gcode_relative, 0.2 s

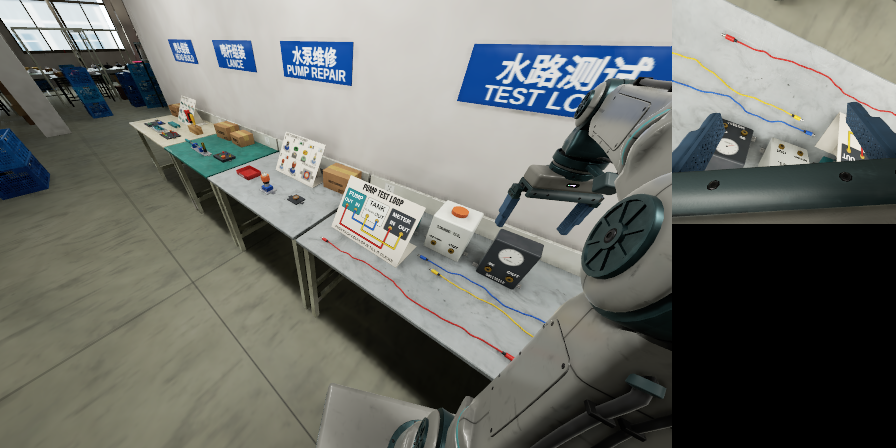R 449 -161 516, 0 0 -100, 0 100 0, 110. Base. Head 12 40. Camera 5 168 820, 75 16 -64, 21 -98 0

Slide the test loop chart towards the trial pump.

G91 G1 X-0.5 Y-0.1 Z0.0
M100 (base) 47.7 0.5 1.2
